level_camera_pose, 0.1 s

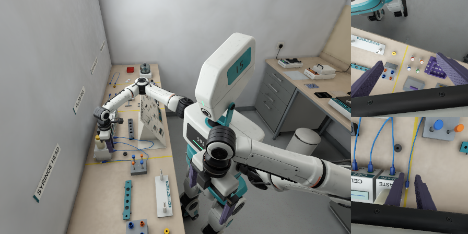R -361 862 759, 0 100 0, 12 0 -99, 26. L 108 576 300, 0 100 0, 57 0 -82, 128. Base. Camera 985, 1 63 78, 100 -2 0
R410715440500600500512500401026 L527644325500600500557500418128 B500500500

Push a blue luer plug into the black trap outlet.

R410716440500600500512500401015
